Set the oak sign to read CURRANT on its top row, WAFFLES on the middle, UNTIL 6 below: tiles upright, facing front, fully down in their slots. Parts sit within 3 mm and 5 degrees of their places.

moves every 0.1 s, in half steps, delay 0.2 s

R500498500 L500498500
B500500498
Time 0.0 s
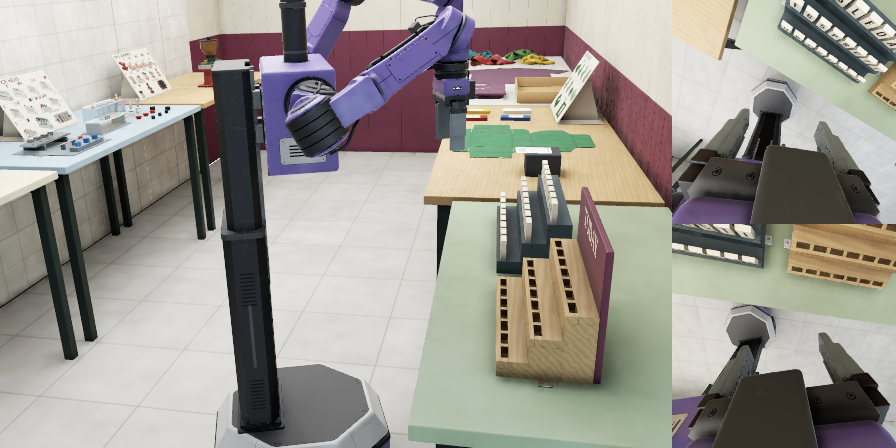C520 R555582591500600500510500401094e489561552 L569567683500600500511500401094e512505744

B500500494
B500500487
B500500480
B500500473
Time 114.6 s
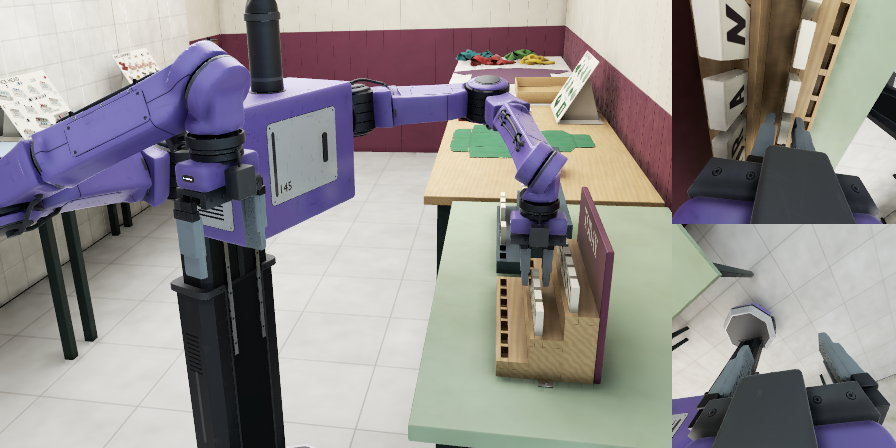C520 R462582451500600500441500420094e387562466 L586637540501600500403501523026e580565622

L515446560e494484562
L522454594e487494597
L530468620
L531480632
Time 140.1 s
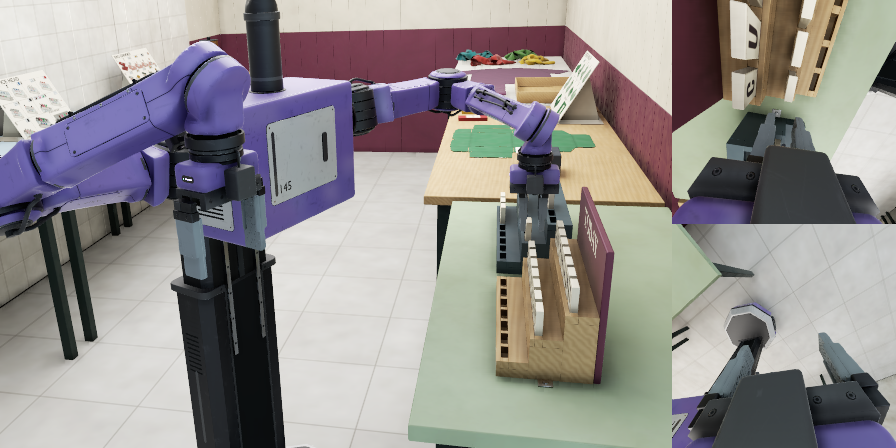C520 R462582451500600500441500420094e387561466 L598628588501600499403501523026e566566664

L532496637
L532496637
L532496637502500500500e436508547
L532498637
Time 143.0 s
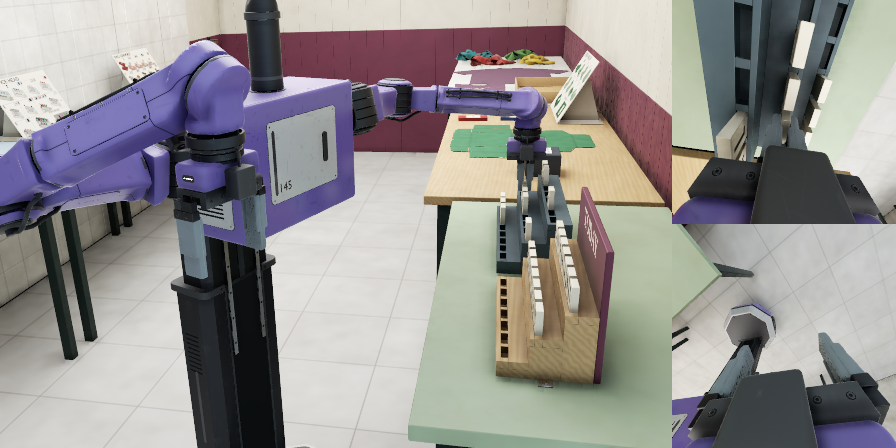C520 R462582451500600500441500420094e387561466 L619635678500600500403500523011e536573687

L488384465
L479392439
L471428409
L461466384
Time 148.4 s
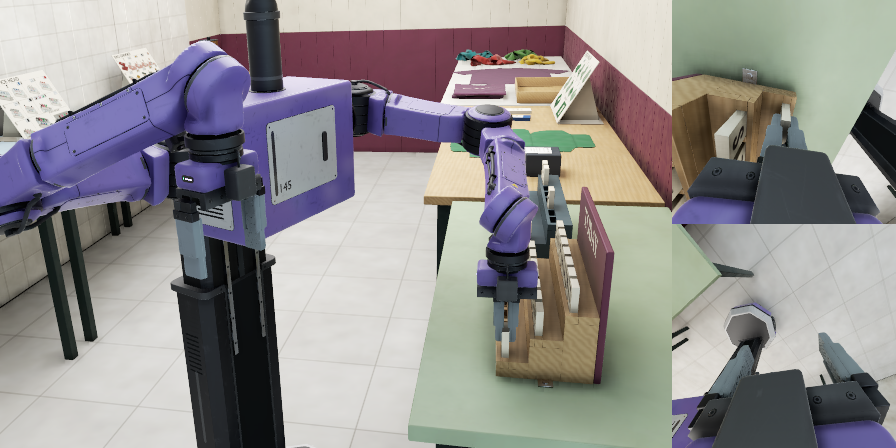C520 R462582451500600500441500420094e387561466 L565648509501600499403501523011e574575592

hold
L502498500500500500515
Le500510502
hold
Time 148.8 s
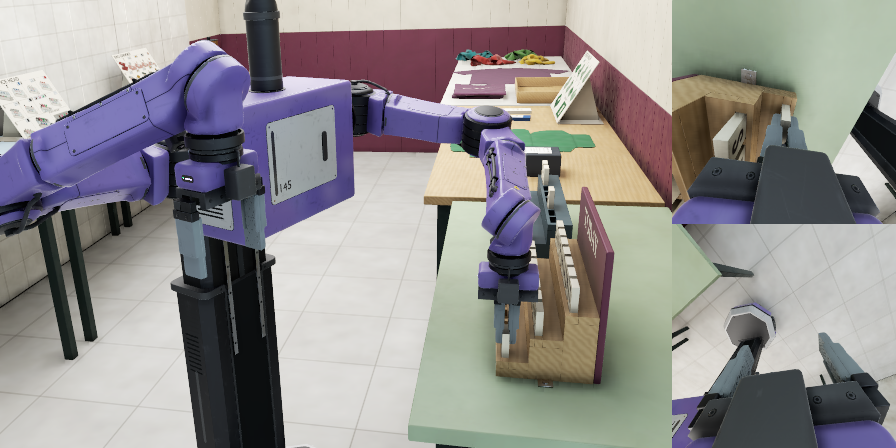C520 R462582451500600500441500420094e387561466 L566648509500600500403500523011e573576591

hold
L500488500
L500466502
L506442513
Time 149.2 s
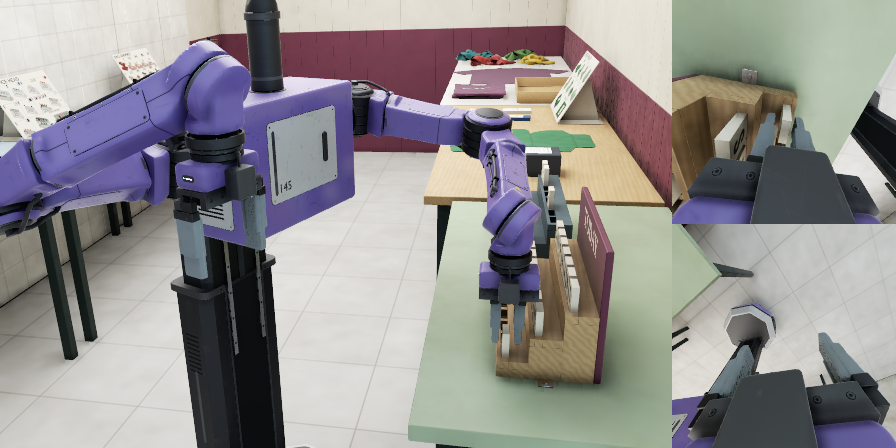C520 R462582451500600500441500420094e387561466 L566648509500600500403500523026e573577591

L515422540
L527418569e527458569
L537426593e530466596
L546442611e525476611
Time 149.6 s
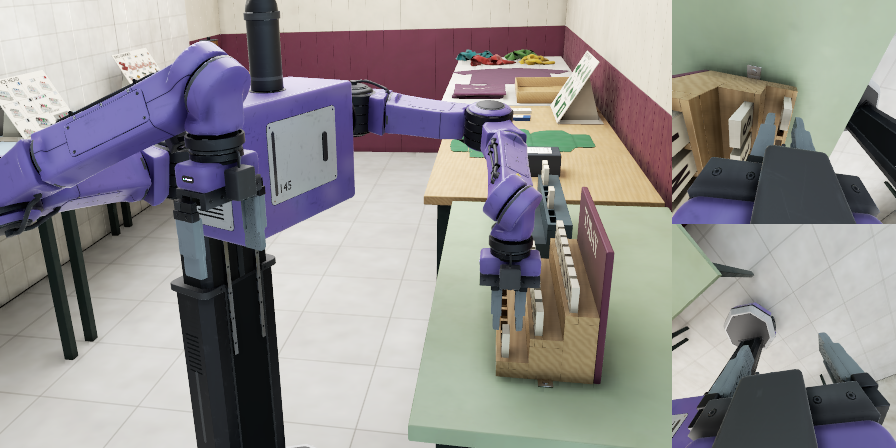C520 R462582450500600500441500420094e387561466 L567639512500600499403501523026e576570597

L548458621e519482622
L549470626e510488624
L548478628e502494627
L550480628e491498627
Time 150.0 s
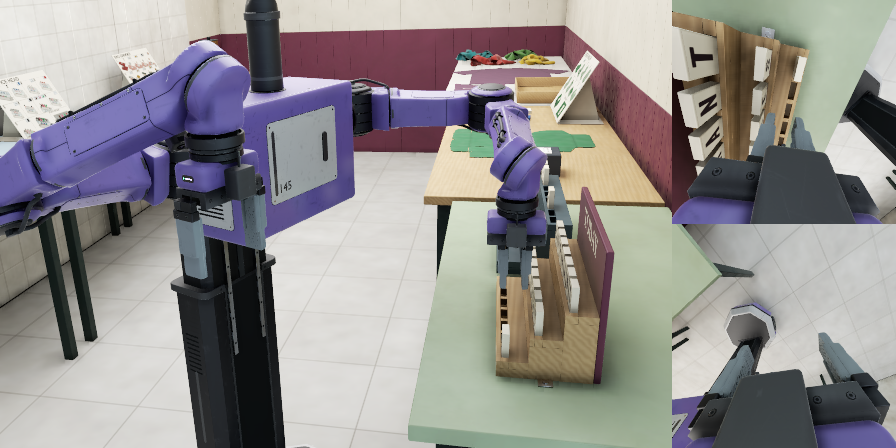C520 R462582451500600500441500420094e387561466 L574630530500600499403501523026e580567617

L550482628
L552484628
L552484628
L550484628
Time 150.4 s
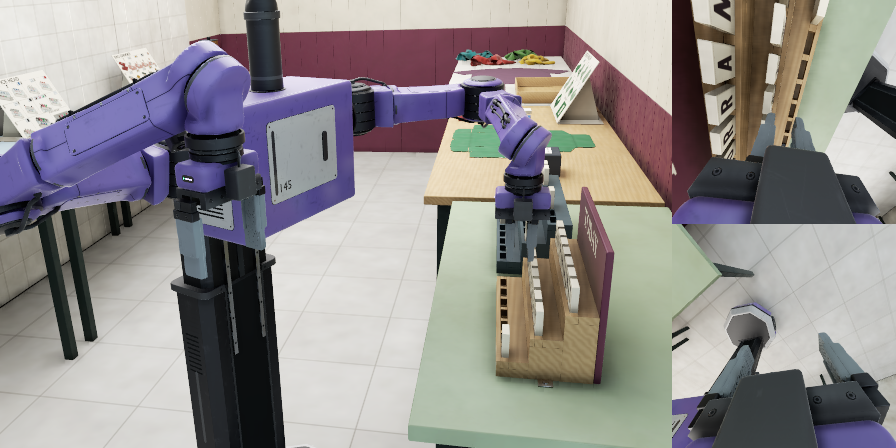C520 R462582451500600500440500420094e387561466 L583627552500600499403501523026e578566638

L550482628
L550482628
L550484628
L550484628
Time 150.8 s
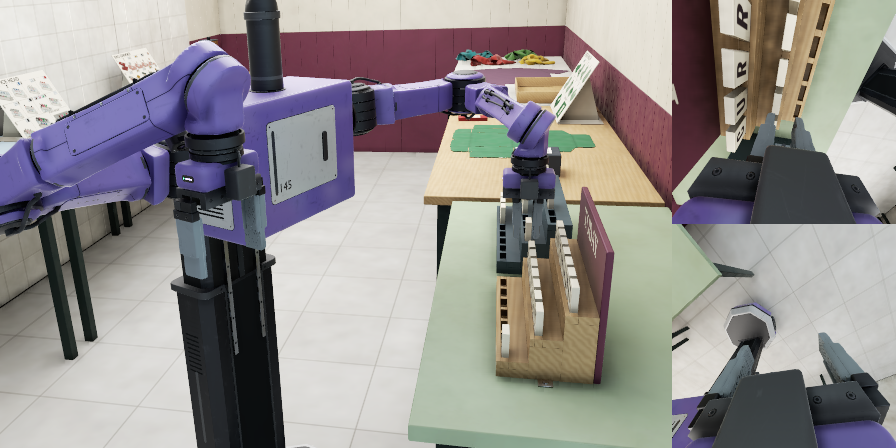C520 R462582451500600500440500420094e387561466 L591624573500600499403501523026e570565657

L550484628
L550484628
L550484628
L550484628
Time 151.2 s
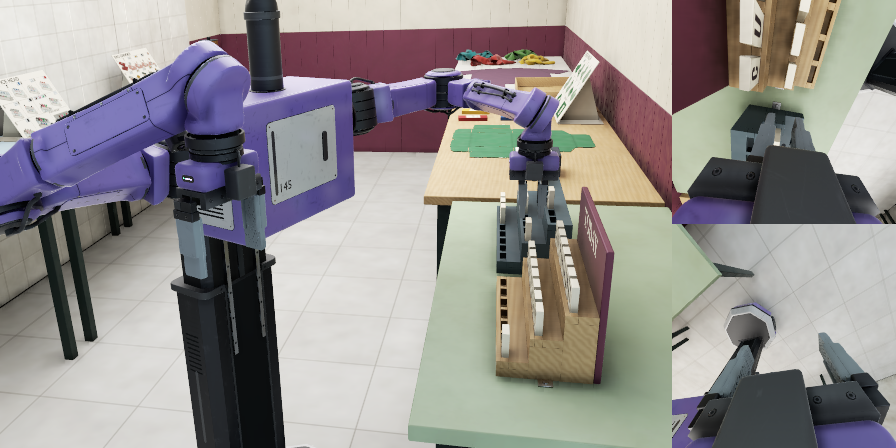C520 R462582451500600500440500420094e387561466 L600621594500600499403500523026e560566671

L550484628
L550482628
L550484628e462502529
L551482626e469500522
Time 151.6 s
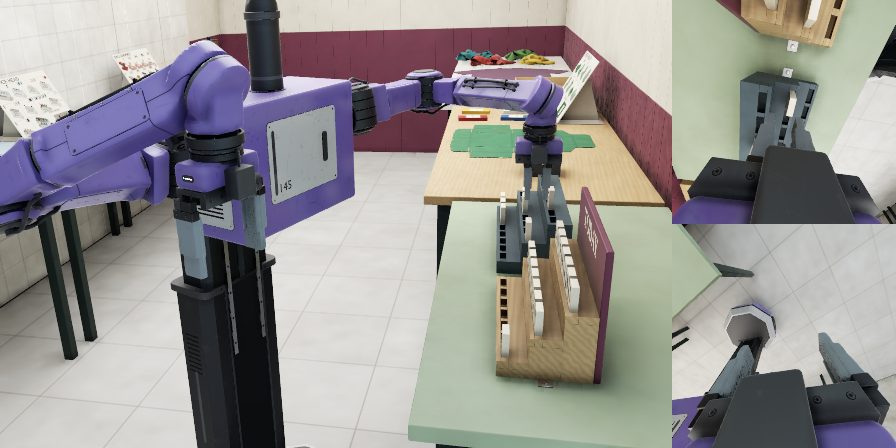C520 R462582451500600500440500420094e387561466 L608619615500600499403500523026e551568679

L551484626e476500518
L549484626e481500515
L549484626
L551486626
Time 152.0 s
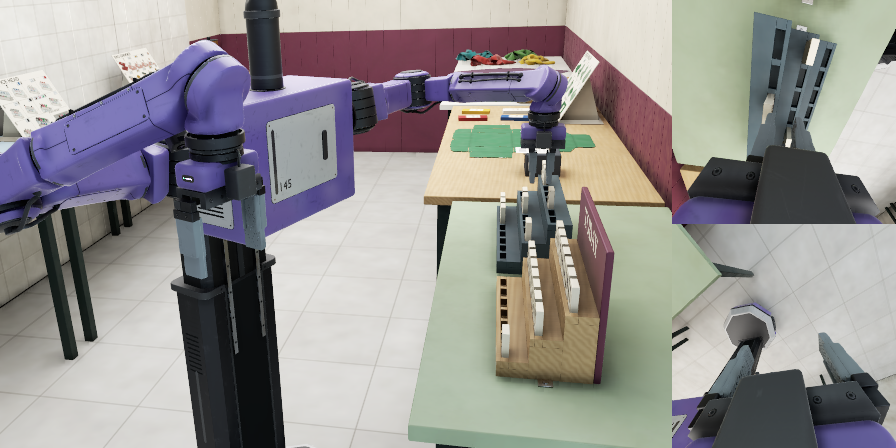C520 R462582451500600500441500420094e387561466 L617616637500600499403500523026e546568682

L551490626
L549500626
L548514619
L540530599
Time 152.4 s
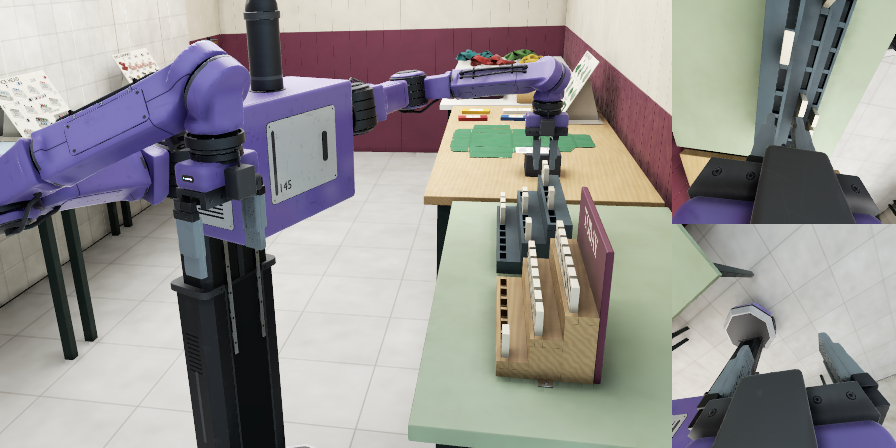C520 R462582451500600500441500420094e387561466 L625614658500600499403500523026e545568682

L529546569
L517550540
L509544516502500498500
L503530505
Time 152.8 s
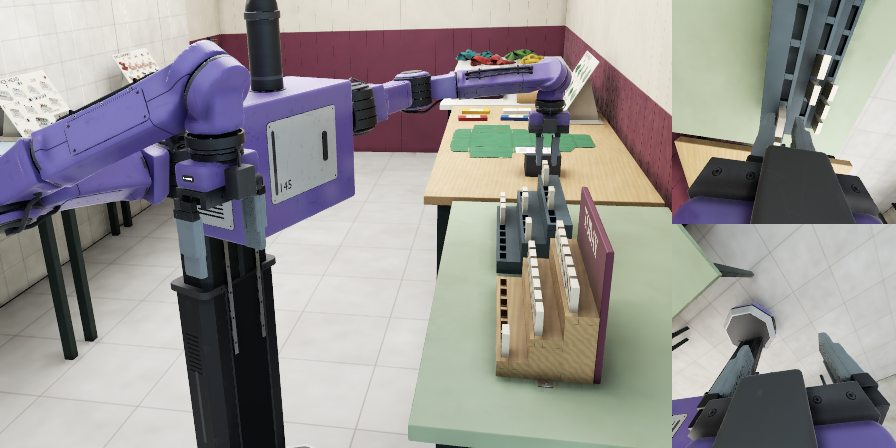C520 R462582451500600500441500420094e387561466 L631620674499600499403500523026e548568681

L502516500
L500506500
hold
hold
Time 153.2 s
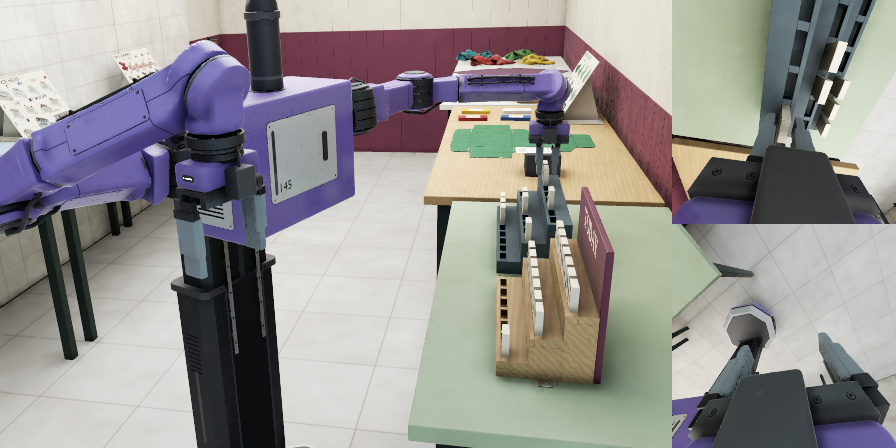C520 R462582451500600500440500420094e387561466 L632625675500600500403500523026e548568680

L500498500500500500474
hold
hold
hold
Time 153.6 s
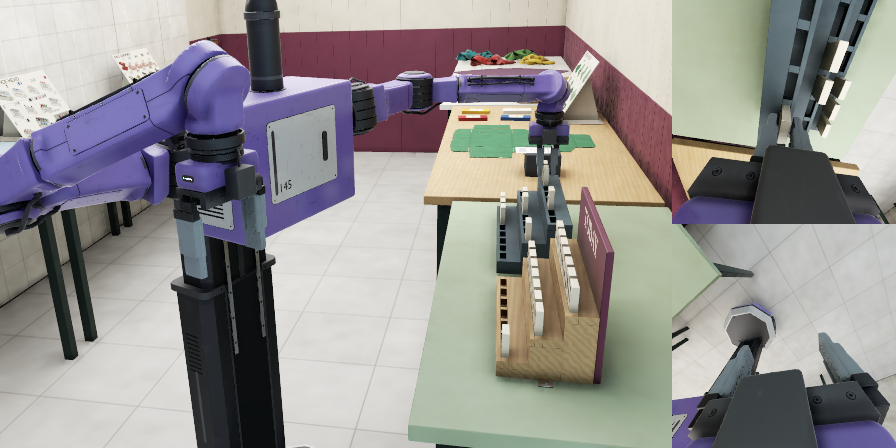C520 R462582451500600500441500420094e387561466 L632626675500600500403500523011e548568680

L500496500
L500476500
L499454496
L487438471
L473436440
L459452408
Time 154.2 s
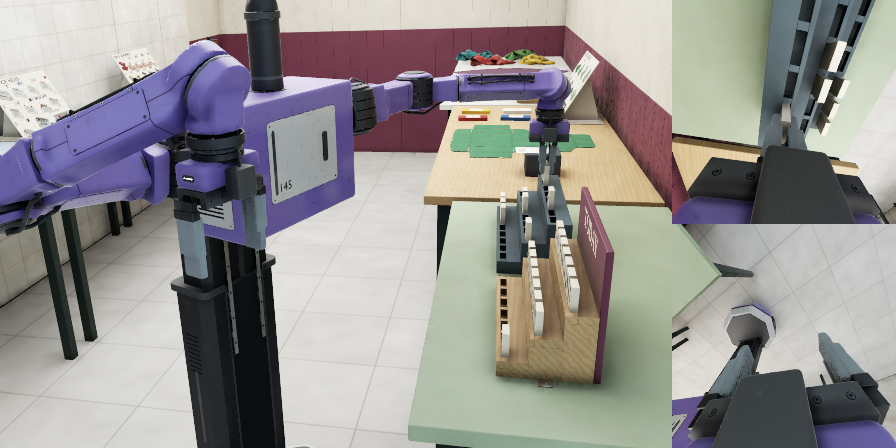C520 R462582451500600500440500420094e387561466 L632621675500600500403500523011e548568681

L451470386
L445488375
L444500371
L441506372
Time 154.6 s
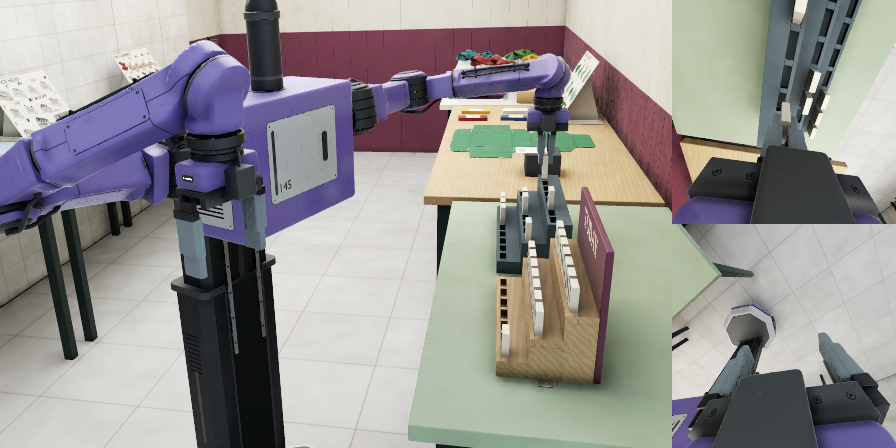C520 R462582451500600500440500420094e387561466 L625614660501600500403501523011e544568683

L441508372
L442510370
L442510370
L442510370
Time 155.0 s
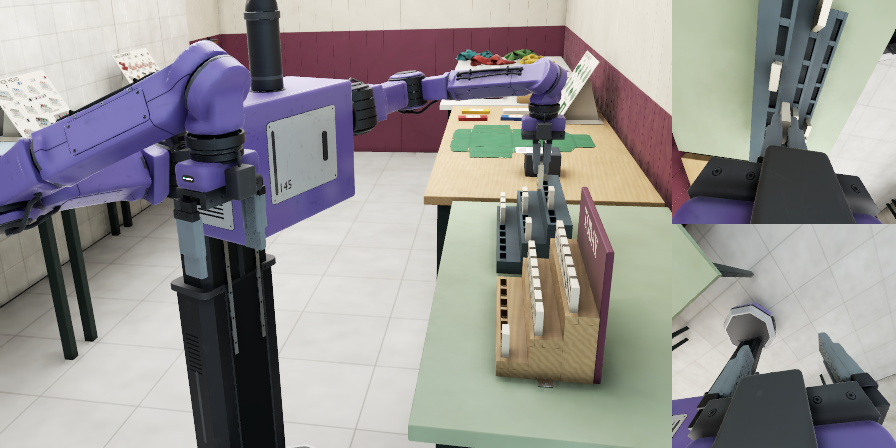C520 R462582451500600500440500420094e387561466 L616615639501600500403501523011e545568682

L444510371
L444510369
L444510371498500500500
L442508370
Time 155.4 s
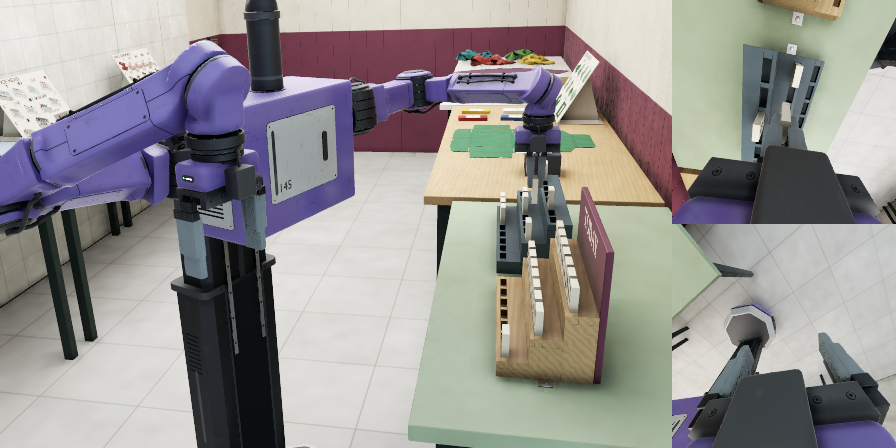C520 R462582451500600500441500420094e387561466 L608617620500600500403500523011e549568680

L444508371496500497500
L444508371494500497500
L444510371495500495500e560498434
L444508371495500495500e562502424
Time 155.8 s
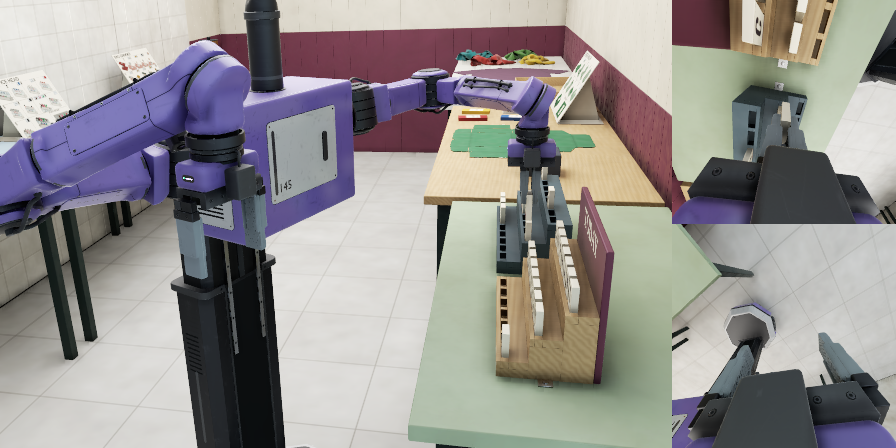C520 R462582451500600500441500420094e387561466 L597619595501600500403501523011e561566669

L444508371493502495500
L446508369
L444510371493500495500
L446514371493500495500e547502393
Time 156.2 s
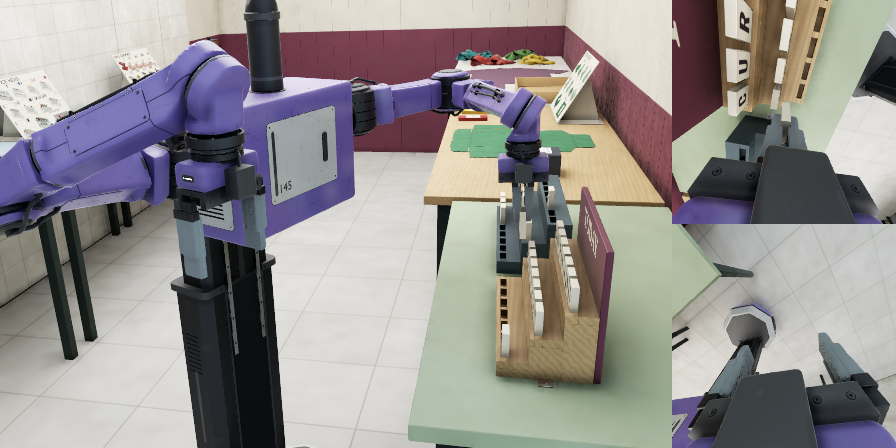C520 R462582451500600500441500420094e387561466 L588620574504600497403505523011e571565656

L446518371493500495500e540508390
L447530375493500497500
L448542380493500495500
L455562395
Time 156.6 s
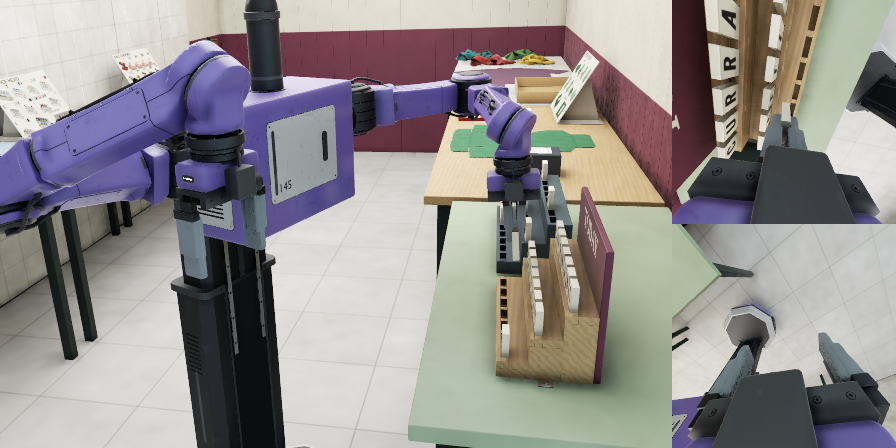C520 R462582451500600500440500420094e387561466 L579623552507600494403508523011e578566637

L464576415495500495500e507536414
L477578442e501546443
L488570467
L497554485
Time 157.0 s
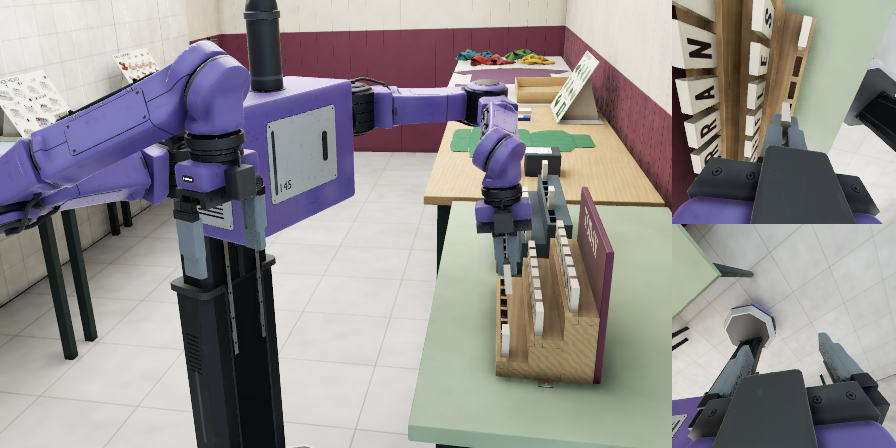C520 R462582450500600500441500420094e387561466 L571634535510599492403511523011e580571621

L499538496
L500522500
hold
hold
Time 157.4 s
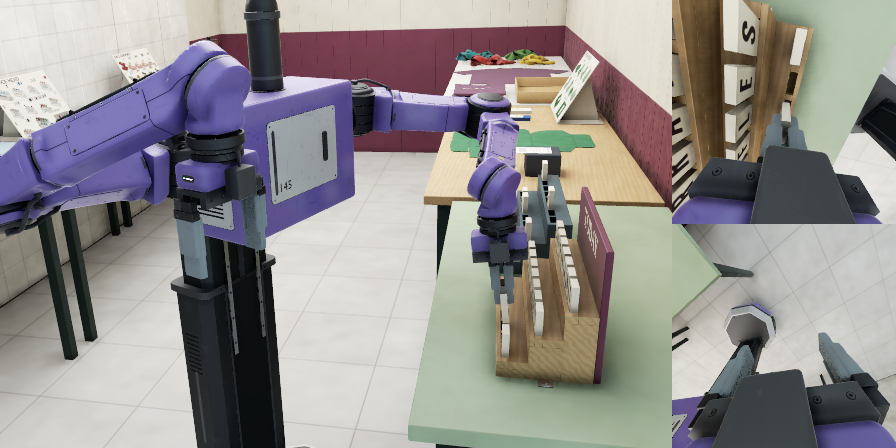C520 R462582451500600500441500420094e387561466 L570643532510599491403512522011e580574619

hold
hold
L502502502498500500500
L500506502
L497508504
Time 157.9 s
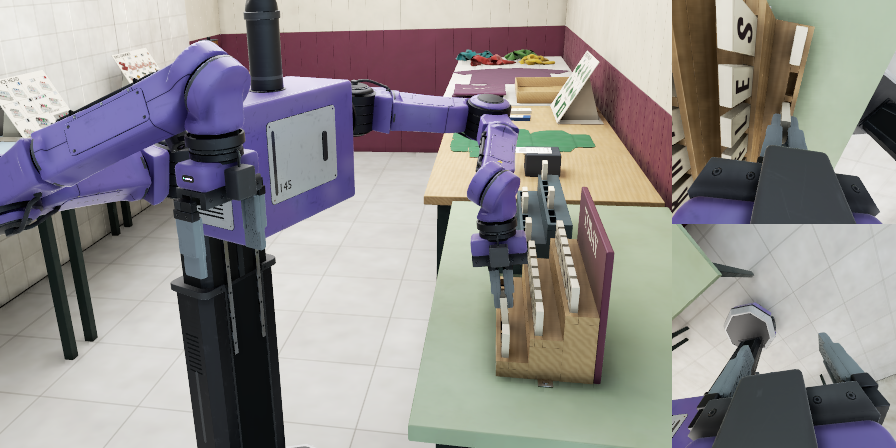C520 R462582451500600500440500420094e387561466 L570644532510599491403512522011e580575619

L495506507
L497504507502500502500
L499504504505500505500
L502508500511500508500
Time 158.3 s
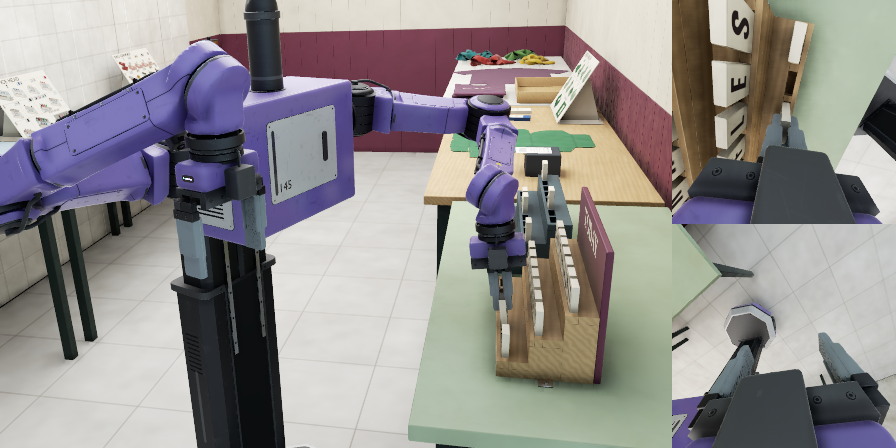C520 R462582451500600500440500420094e387561466 L570645533510599490403512522011e580575619

L504510499512500511500
L504512499512500511500
L507510497510500510500
L504510499509500508500
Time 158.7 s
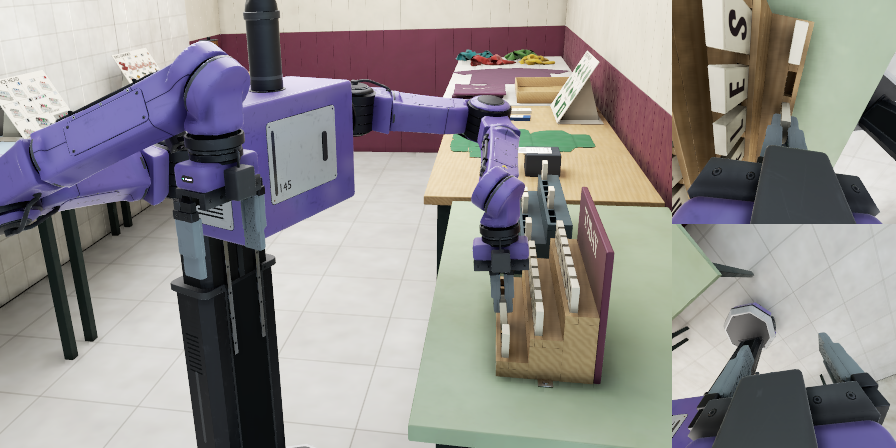C520 R462582450500600500440500420094e387561466 L570646532506600494403507523011e580575618

L504508499507500507500
L502506500
L502504500
hold
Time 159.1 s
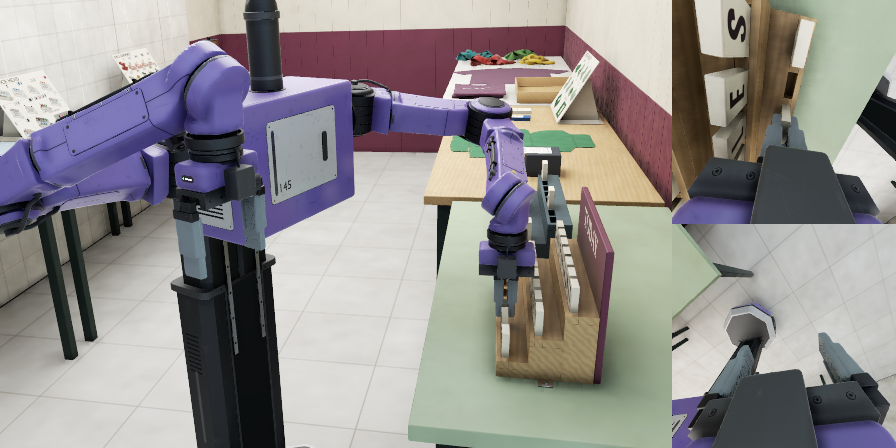C520 R462582451500600500441500420094e387561466 L571648532500600499403500523011e579576614

hold
L502500500500500500515
hold
hold
hold
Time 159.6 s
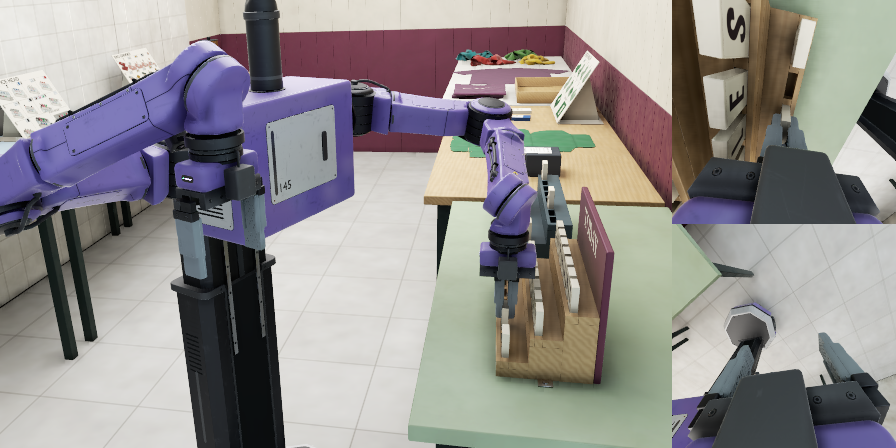C520 R462582451500600500441500420094e387561466 L571649532500600500403500523026e579576614

L500490500
L500468502e501494504
L502444509e503482515
L511420529e505464536
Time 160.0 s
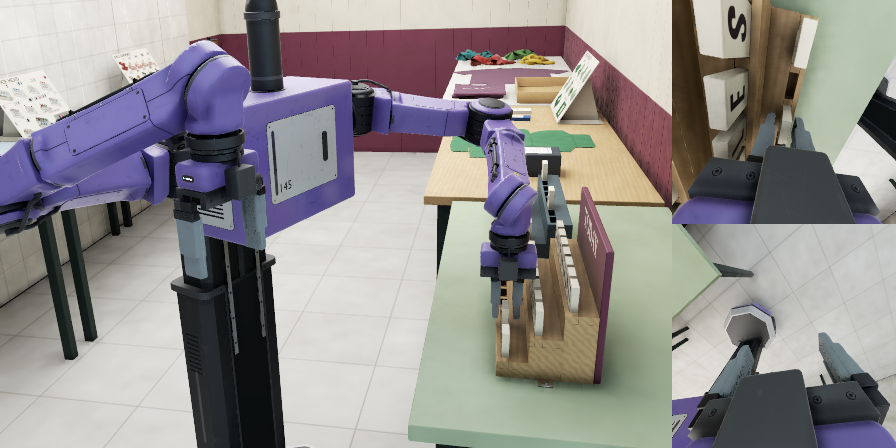C520 R462582451500600500441500420094e387561466 L571648532500600500403500523026e579576614

L521412551e505456558
L532420578e500462582
L540436598e495474601
L545456613502500500500e486484611
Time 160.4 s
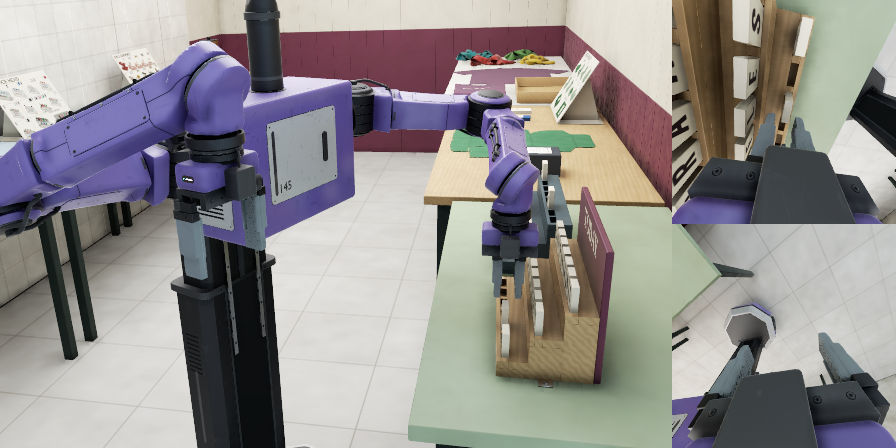C520 R462582450500600500441500420094e387561466 L573638536500600499403500523026e580571619

L548470617e478492614
L548482619e468498612
L548488619
L548492621
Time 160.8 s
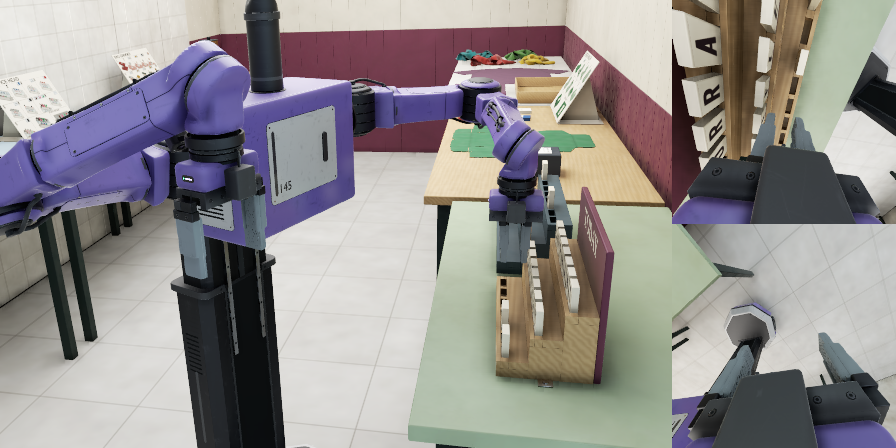C520 R462582451500600500441500420094e387561466 L581629555500600499403500523026e577567642

L550494622
L549496624
L550498622
L548498621
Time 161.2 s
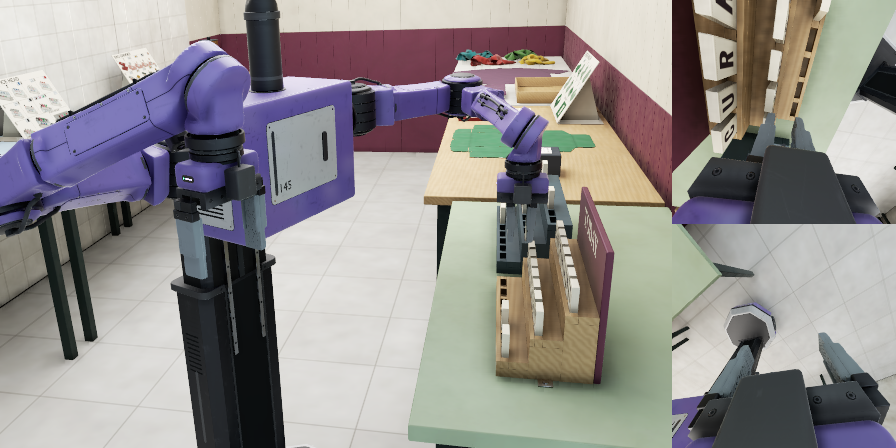C520 R462582451500600500440500420094e387561466 L589627575500600499403500523026e569567659

L548502619
L548510617
L544522608
L533536582
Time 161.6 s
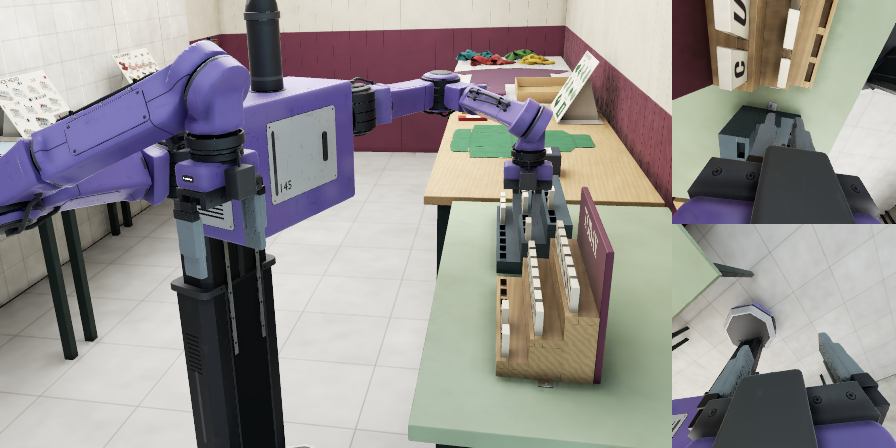C520 R462582451500600500440500420094e387561466 L597628595500600499403500523026e558567672

L520544553
L511542527
L504532511
L502518502
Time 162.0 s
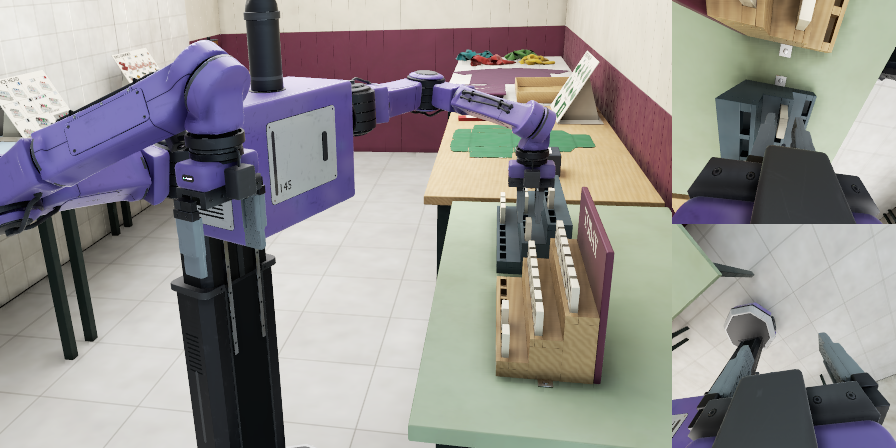C520 R462582451500600500440500420094e387561466 L602634609500600499403500523026e553568676

hold
hold
hold
L500498500500500500474
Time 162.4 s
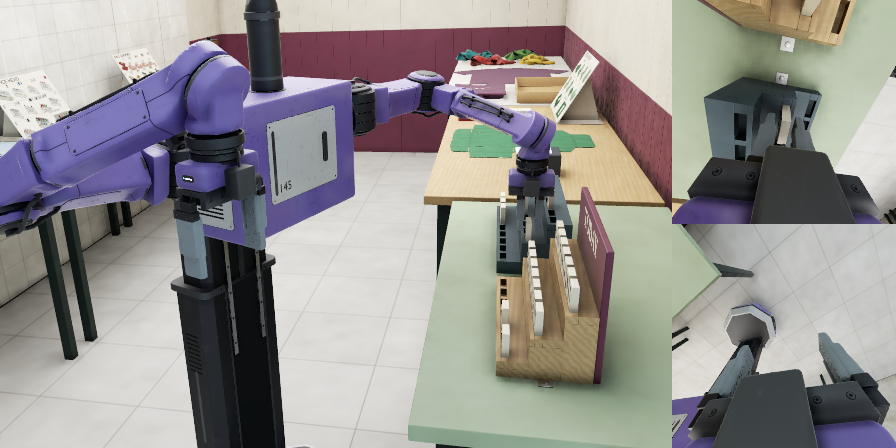C520 R462582451500600500440500420094e387561466 L603637610500600500403500523026e554568676

hold
hold
hold
L500490500
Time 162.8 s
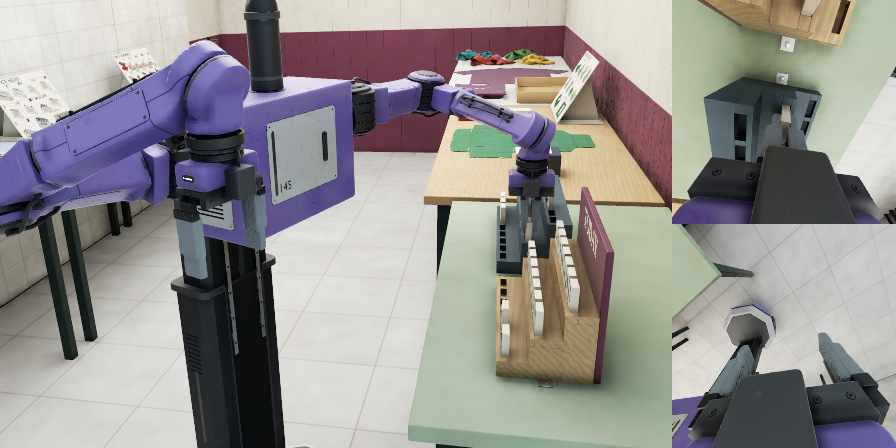C520 R462582451500600500441500420094e387561466 L603637610500600500403500523011e554568676

L500470500
L497442495
L493414484
L483404464
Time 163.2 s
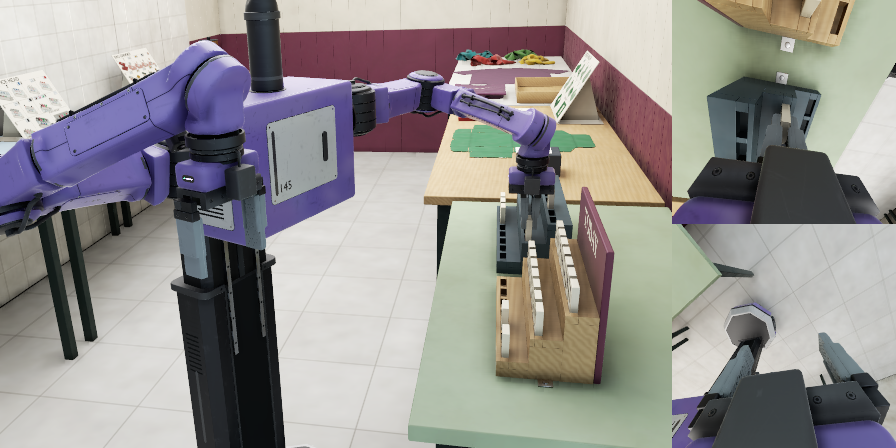C520 R462582451500600500441500420094e387561466 L603634609500600499403500523011e553568677

L467418430
L454446403
L445482383
Re498500500 L445506377e562500431
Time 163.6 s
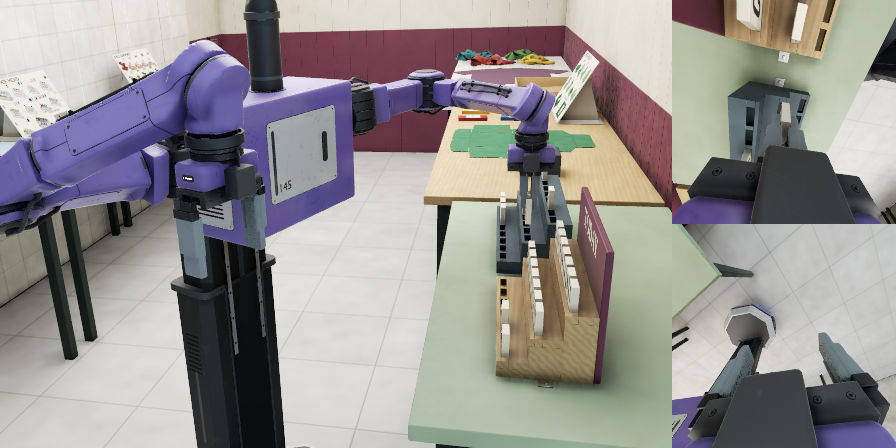C520 R462582451500600500441500420094e387561466 L599621602500600499403500523011e555567675

L443526377498500500500
L443536377496500497500
L442542379493500495500
L445544377491502492500
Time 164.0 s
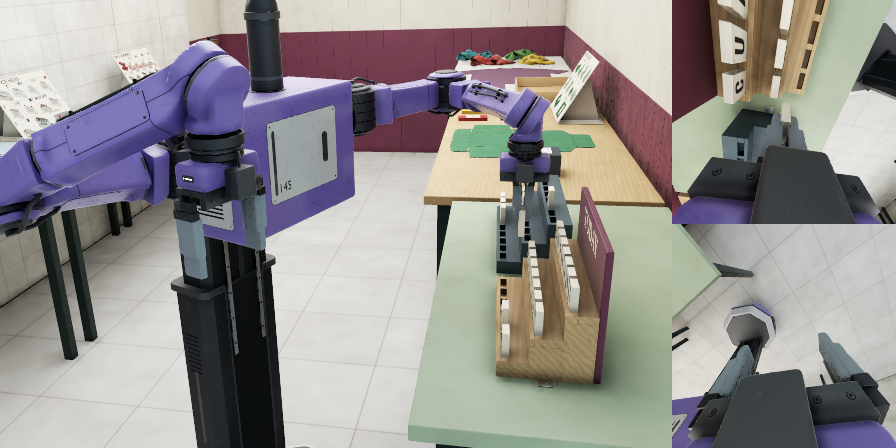C520 R462582451500600500441500420094e387561466 L590622582500600500403500523011e565566664

L444548379491502492500e543522405
L448550382491500492500
L451552388489500492500
L458552402489500492500
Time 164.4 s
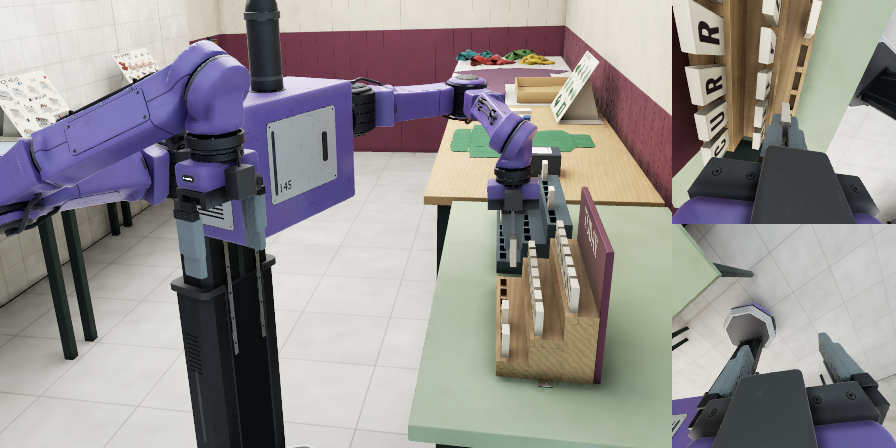C520 R462582451500600500440500420094e387561466 L580631559505600497403505523011e576569645

L468552424489500492500
L479548449491500492500
L489540473e502524480
L496528489e500520492
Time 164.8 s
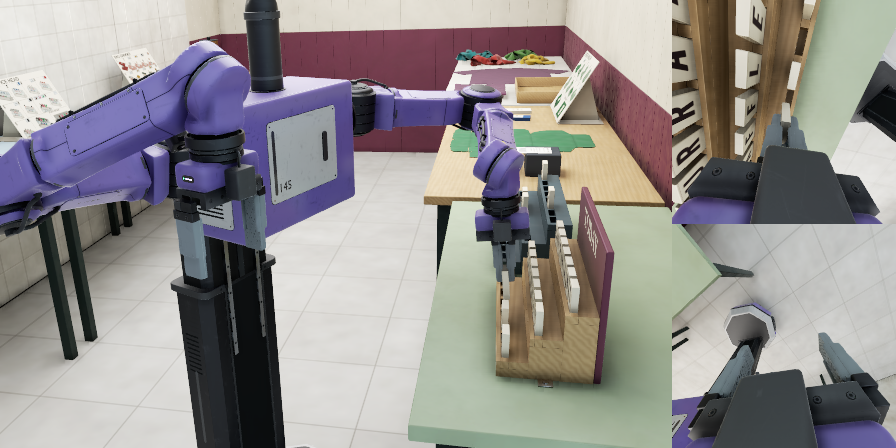C520 R462582450500600500441500420094e387561466 L574640545509599492403511523011e579573632

L500516498e498516498
hold
hold
hold
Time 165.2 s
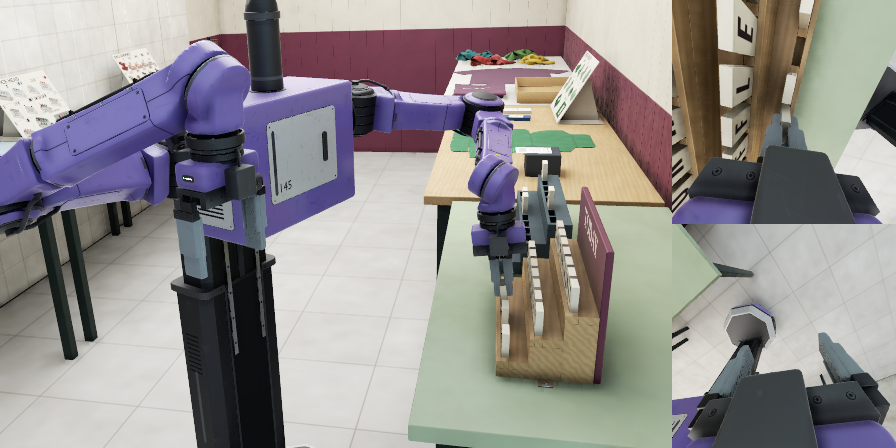C520 R462582451500600500440500420094e387561466 L573644544510599490403512523011e579575631

hold
L500502502
L500506502
L498508502
L495506505
L495504507
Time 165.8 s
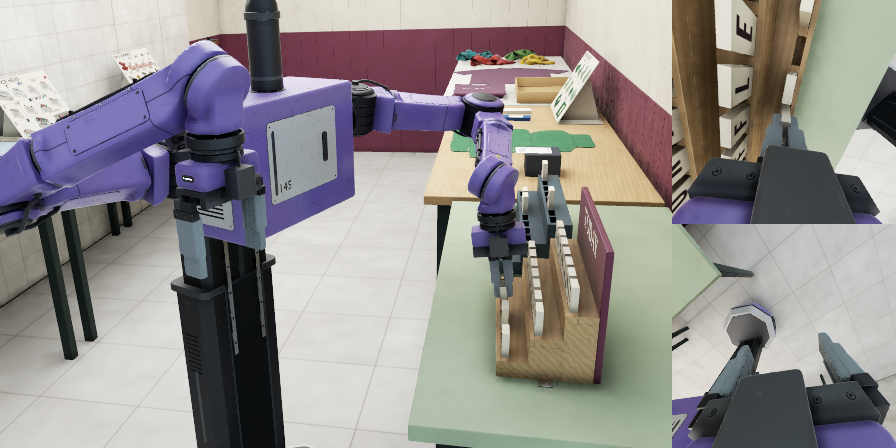C520 R462582451500600500440500420094e387561466 L573645544510599490403512523011e579576631

L497504506503500505500
L502508502509500508500
L504510499512500511500
L504512499512500511500
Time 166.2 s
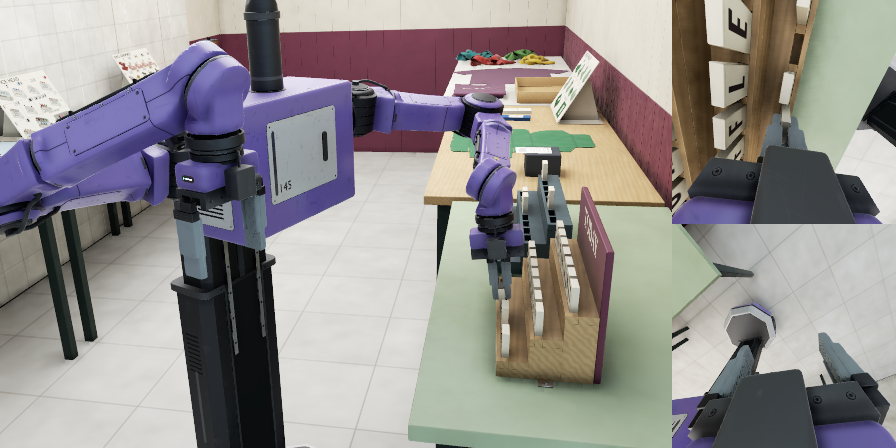C520 R462582450500600500440500420094e387561466 L572645544510599490403512523011e579576632

L504510499512500511500
L504510499510500510500
L504510499509500508500
L502508498
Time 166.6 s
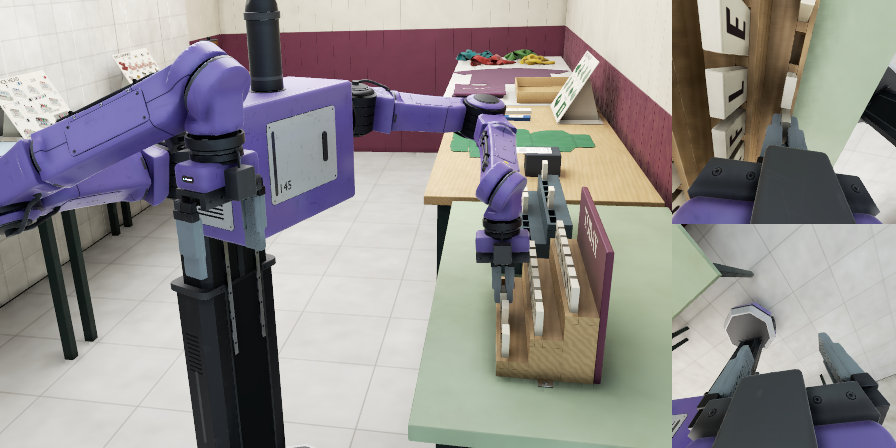C520 R462582450500600500440500420094e387561466 L573647544503600497403504523011e579576627

L502504500
hold
hold
L502500500500500500515
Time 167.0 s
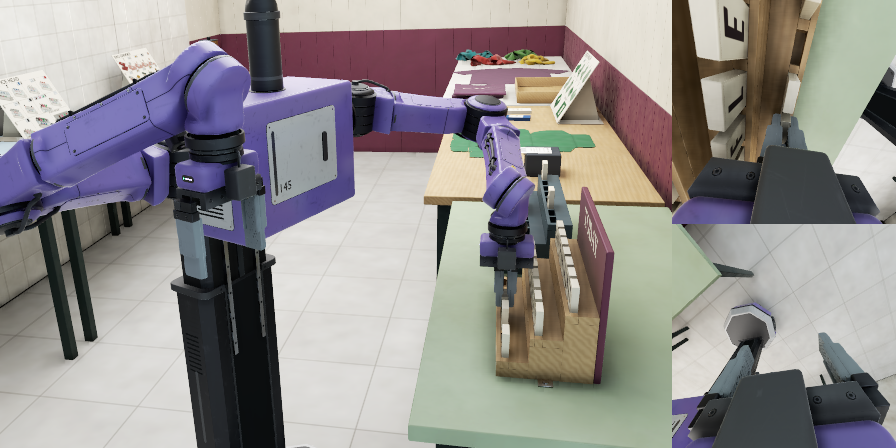C520 R462582451500600500441500420094e387561466 L574649543500600500403500523011e579576625

hold
hold
L500498500
L500486502
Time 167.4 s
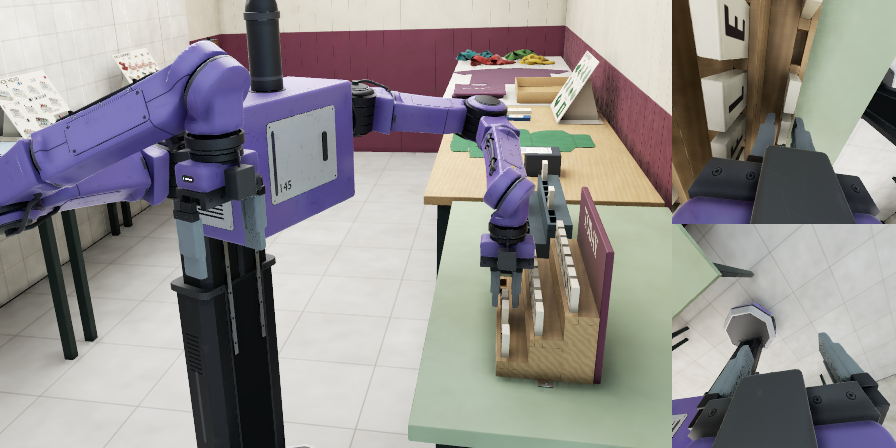C520 R462582451500600500441500420094e387561466 L574649543500600500403500523026e579577626

L499466504
L504448521e499482524
L512442553e495478558
L521450590e485480595
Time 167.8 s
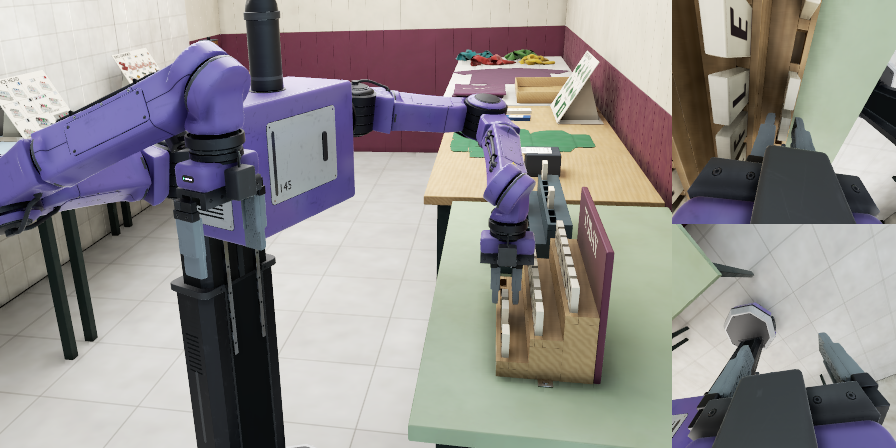C520 R462582451500600500441500420094e387561466 L574646544500600500403500523026e579576626

L528470618e474486613
L532486630e461490625
L532496637e449494627
L532500637
